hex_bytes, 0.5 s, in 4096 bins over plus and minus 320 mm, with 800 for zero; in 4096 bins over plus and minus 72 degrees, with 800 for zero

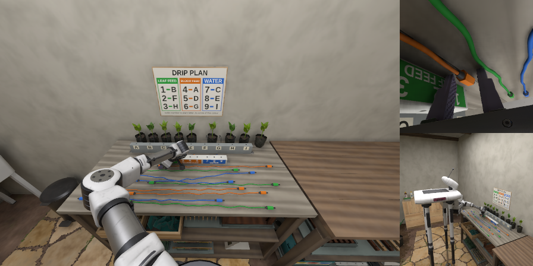R -232 620 558, -62 77 18, -29 -1 -96, 29. Base. Head 0 34. Camera 1436, 0 56 83, 100 0 0

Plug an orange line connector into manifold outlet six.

8007FE8037FF7FA7FFFFF800800800800800
